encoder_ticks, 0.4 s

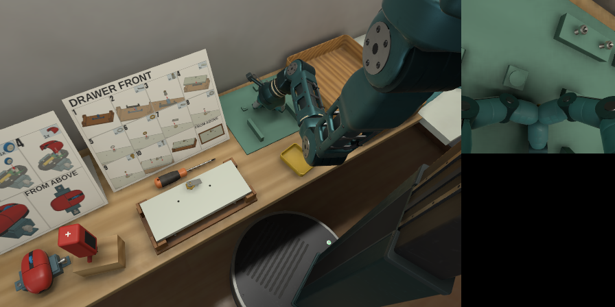R joints 52 7 85 34 -82 61, 384 -302 17, 23 -40 -89, -57 -79 21, 1, tips 0 -8 136, 7 4 136, -8 5 137. Torso joints 720. Base. Camera 103 384 831, 28 -45 -85, -82 -57 3
2637,2128,3020,2437,1117,2740,1,0,-8,136,7,4,136,-8,5,137,720,0,0,2048

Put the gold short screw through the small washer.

2640,2138,3013,2469,1133,2871,0,0,-5,134,3,2,133,-3,2,133,720,0,0,2048
